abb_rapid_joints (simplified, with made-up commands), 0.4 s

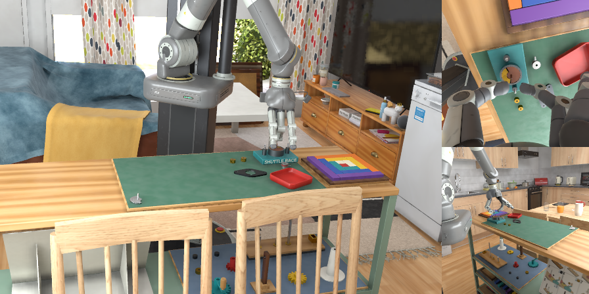R joints -69 24 -6 112 -12 46 30, 300 476 926, 7 2 -100, 93 35 7, 18, tips 0 -24 158, 30 124 157, 0 18 160, -30 124 157. Torso joints 743. Base. Camera 1932 750 1494, -90 -26 -35, -29 95 6
MoveAbsJ [-68.5,24.0,-6.1,112.4,-11.7,45.9,30.3], v10, fine, tool0;
g_MoveTo 18.4;
Set_thumb [0.0,-23.6,158.2];
Set_index [30.3,124.4,157.1];
Set_middle [0.0,18.2,160.1];
Set_ring [-30.3,124.1,157.1];
Set_torso [743.4];
Set_base [0.0,0.0,0.0];

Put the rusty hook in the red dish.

MoveAbsJ [-69.0,24.5,-5.7,112.6,-11.4,45.5,31.1], v30, fine, tool0;
g_MoveTo 12.2;
Set_thumb [0.0,-22.1,157.2];
Set_index [30.3,124.4,156.1];
Set_middle [0.0,16.8,159.0];
Set_ring [-30.3,125.1,157.0];
Set_base [-0.1,0.0,0.0];
